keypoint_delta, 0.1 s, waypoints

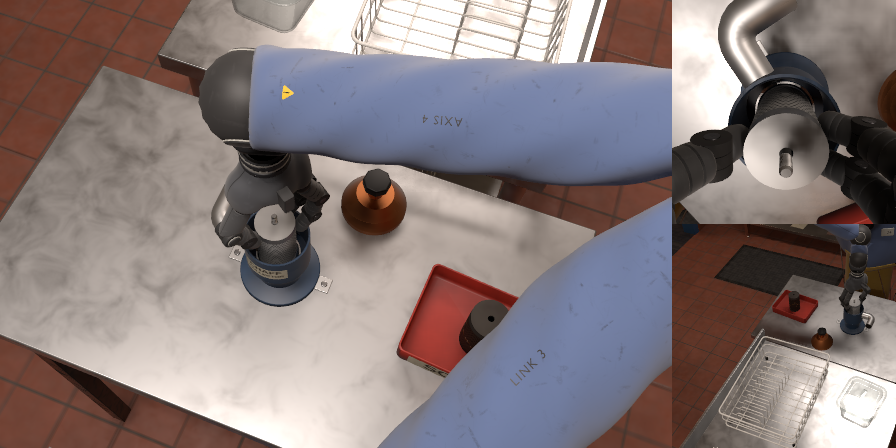R -66 904 443, 0 100 0, 83 0 56, 45, tips 0 -35 176, 15 33 178, -15 34 178. Camera 1918, 2 90 44, 100 -2 0

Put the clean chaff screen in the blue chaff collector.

R499506501511501508488501491t500528490i500478494m500478494
